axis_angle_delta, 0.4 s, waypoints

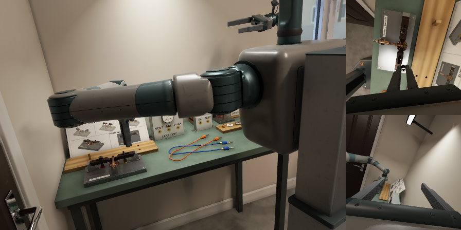R 550 -245 562, 34 94 -7, 91 -30 28, 128. L 573 394 103, 0 0 -100, 99 14 0, 17. Base. Camera -408 618 546, 85 -41 -32, -46 -88 -10

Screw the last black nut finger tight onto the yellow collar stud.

right position: 0.0 0.0 0.0
left position: -1.5 3.1 -0.2; rotation: 0.01 0.01 1.00 29.4; gripper: 0.0
base: 0.0 0.0 0.0
